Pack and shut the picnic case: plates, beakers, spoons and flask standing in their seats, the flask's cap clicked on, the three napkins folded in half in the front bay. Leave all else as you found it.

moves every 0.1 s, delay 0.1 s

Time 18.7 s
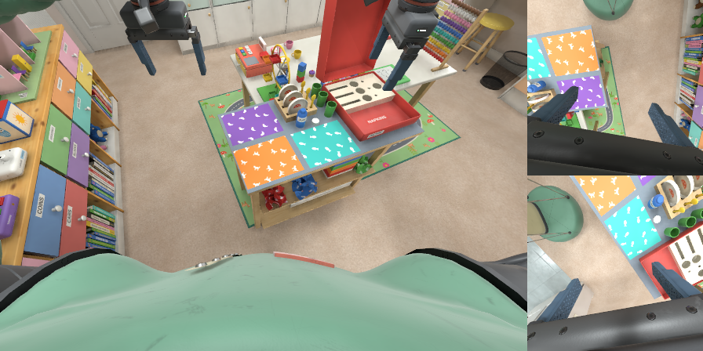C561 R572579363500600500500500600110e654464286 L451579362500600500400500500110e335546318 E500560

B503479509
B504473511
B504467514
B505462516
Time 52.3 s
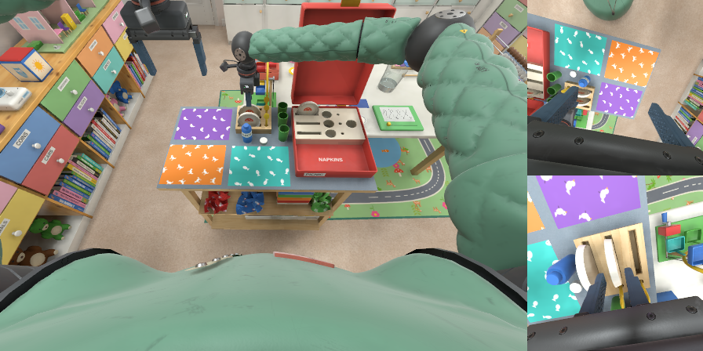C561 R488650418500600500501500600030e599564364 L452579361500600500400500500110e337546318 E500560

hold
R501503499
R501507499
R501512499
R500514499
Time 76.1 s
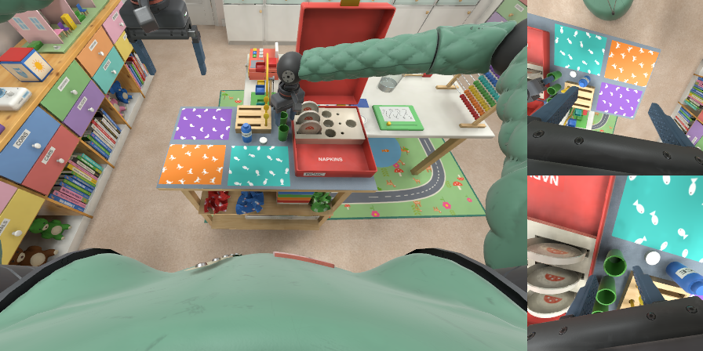C561 R523652393500600499414500449055e636558349 L452579361500600500400500500110e336546318 E500560

R501511498500484500500
R501507499501487500500
R501504499501491500500
R501501499500495500500
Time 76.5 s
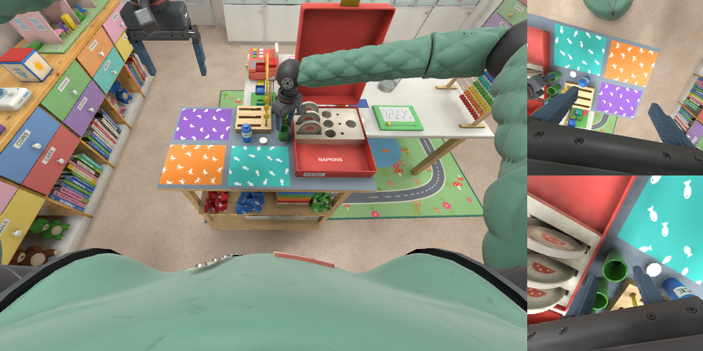C561 R523657393500600500427500432055e635559349 L452579361500600500400500500110e336546318 E500560

hold
hold
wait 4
R502499499
hold
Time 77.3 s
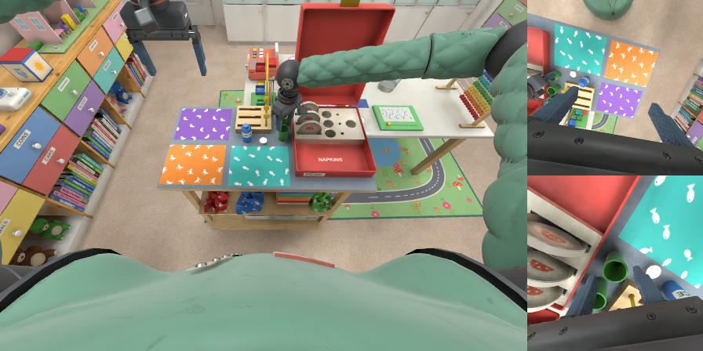C561 R523657393501600500429500430055e634559350 L452579361500600500400500500110e336546318 E500560

hold
hold
R500504499
R500511499500500501500
R500517499
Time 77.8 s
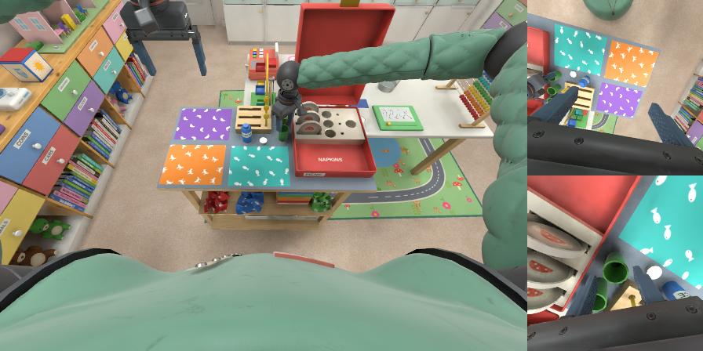C561 R523659393500600500429500430055e634560350 L452579361500600500400500500110e336546318 E500560

R500518500e494510503
R500515500501500500500
R500511499
R500506498
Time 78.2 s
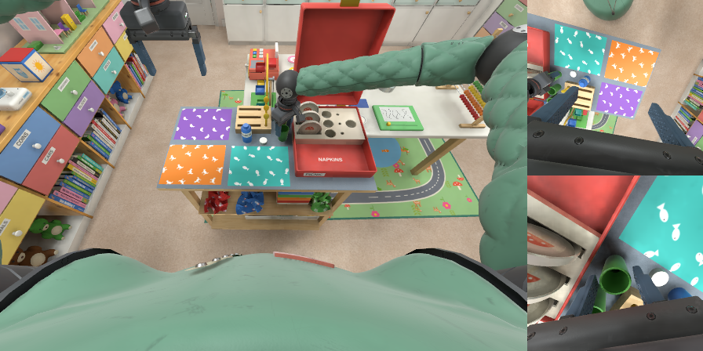C561 R523666393500600500429500430055e633563350 L452579361500600500400500500110e336546318 E500560

hold
hold
R501499499500500501497
hold
hold
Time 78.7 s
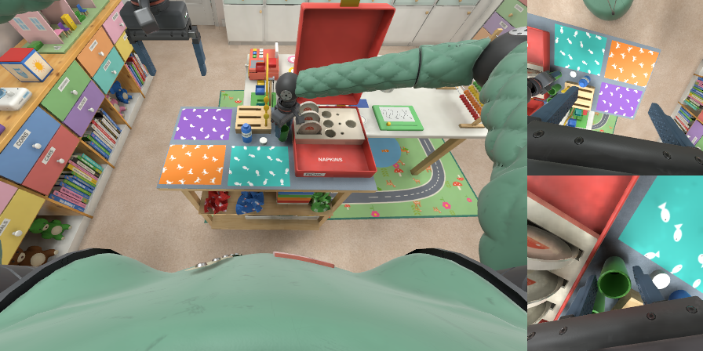C561 R523667393499600500429500430055e633564350 L452579361500600500400500500110e336546318 E500560

R501498499500500500497
hold
R501499499500500500497
hold
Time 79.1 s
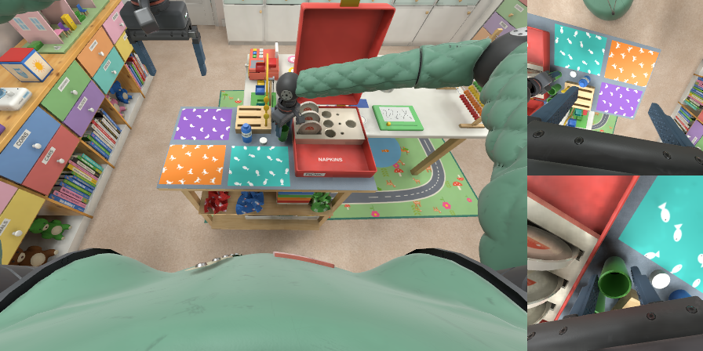C561 R523667393499600500429499430049e633564350 L452579361500600500400500500110e336546318 E500560

R501499499500500500497
hold
R500498499500500500497
hold
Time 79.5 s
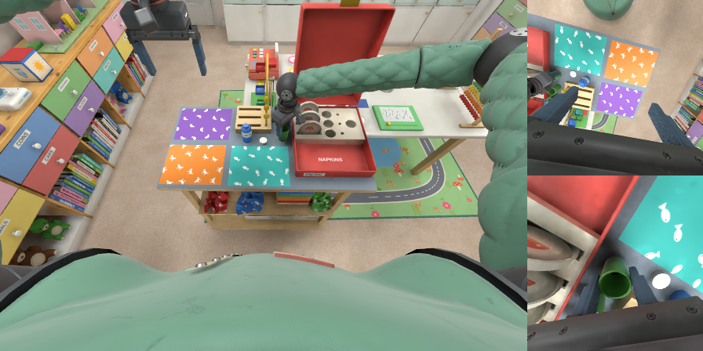C561 R523667393499600500429499430044e633565350 L452579361500600500400500500110e336546318 E500560

hold
R501499499501500500497
hold
hold
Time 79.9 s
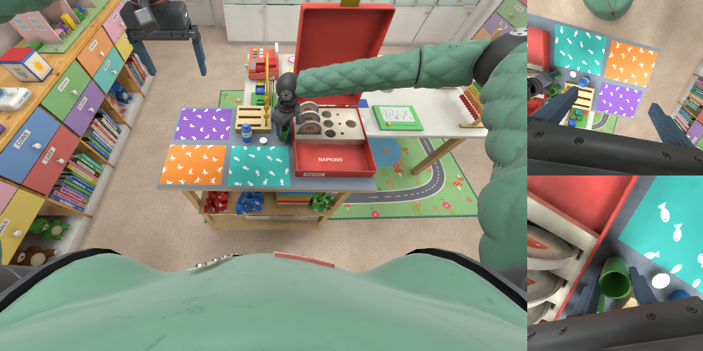C561 R523667393499600500429500430044e633565350 L452579361500600500400500500110e336546318 E500560

hold
R501493499
R501485499
R501476499
R501469499
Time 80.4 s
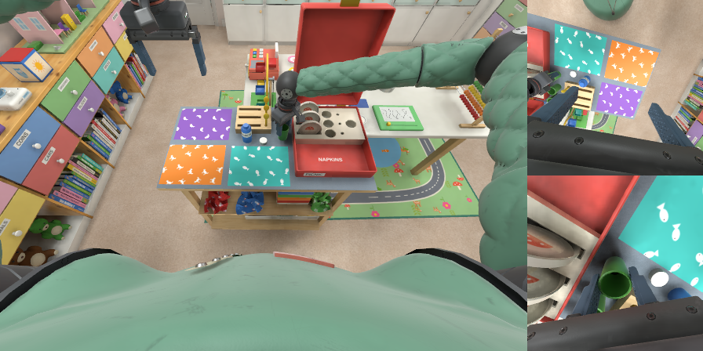C561 R523664393499600501429500430043e634563350 L452579361500600500400500500110e336546318 E500560

R501463500499500500500e501482501
R501461499
R503460500
R507462502
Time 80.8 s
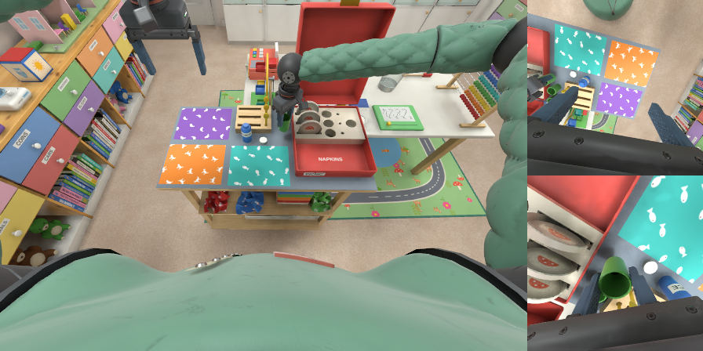C561 R523650393500600500429500430043e636555349 L452578361500600500400500500110e336546318 E500560

R519471509
R531482515e515493490
R540491519e517495488 Le503500503
R542497520e516499488
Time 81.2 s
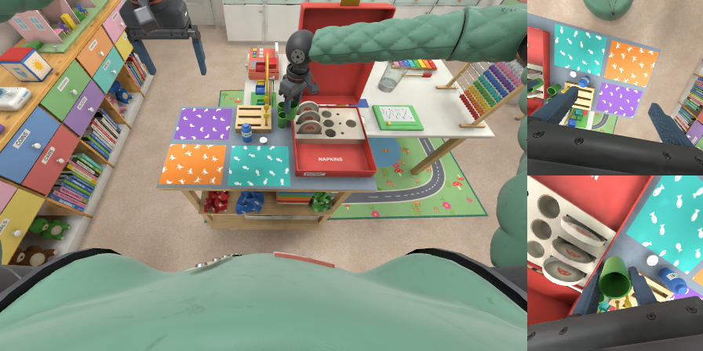C561 R531638397500600500429499430043e642550345 L452579361500600500400500500110e336546318 E500560

R542500521e516505488
R542498522e515503488
R544499521e512502490
R543500520e512504490
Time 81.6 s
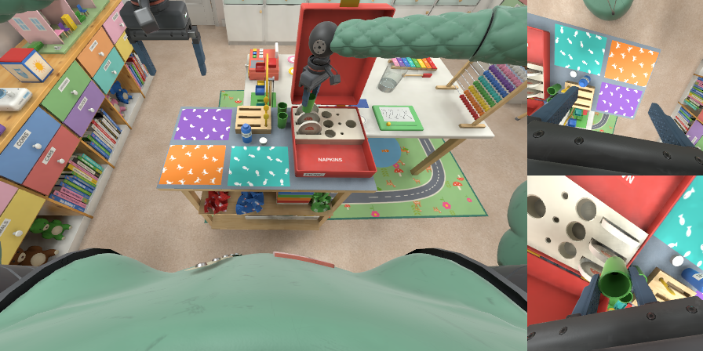C561 R548638406499600500429499430043e650549338 L452579361500600500400500500110e336545317 E500560

R543497522e509503492 Le503504504
R540500520e507505494
R534506516e502507497
R525511512
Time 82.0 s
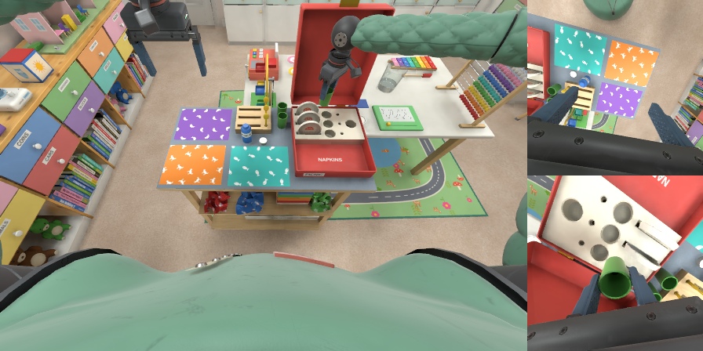C561 R566638416499600499429499430043e656550333 L452579361500600500400500500110e336546318 E500560

R514520506
R505523502
R500525499
R500524499
